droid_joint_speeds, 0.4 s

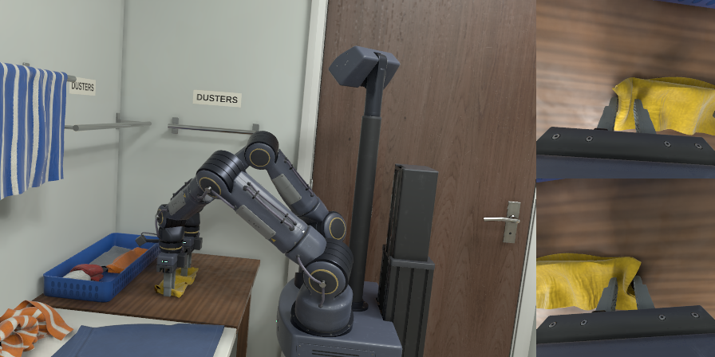R joints -42 55 -58 96 35 51 -24, 496 -174 14, 1 5 -100, 0 -100 -5, 25. L joints -10 54 21 85 -40 58 51, 499 2 14, 0 -5 -100, 1 -100 5, 25. Torso joints 420. Base. Camera 130 1373 552, 8 -99 -13, -99 -9 8

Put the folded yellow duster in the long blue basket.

[0.00, 0.00, 0.00, 0.00, 0.00, 0.00, 0.00, 0.94, 0.00, 0.00, 0.00, 0.00, 0.00, 0.00, 0.00, 0.86, 0.000, 0.000, 0.000, 0.000]
